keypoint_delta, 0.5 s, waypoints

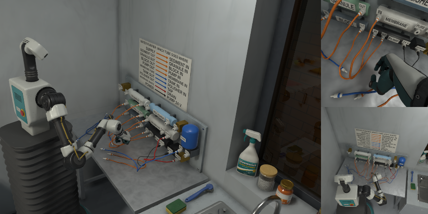R -213 1063 1619, -30 92 25, 85 13 51, 5, tips 18 33 106, 18 62 108, 6 43 74, -10 40 66, -22 39 60. Base. Camera 1970, 2 44 90, 100 -5 0

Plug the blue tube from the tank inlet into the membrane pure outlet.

R425538506490500479477493504t500500500i500500500m500500500r500500500l500501499 B500500500
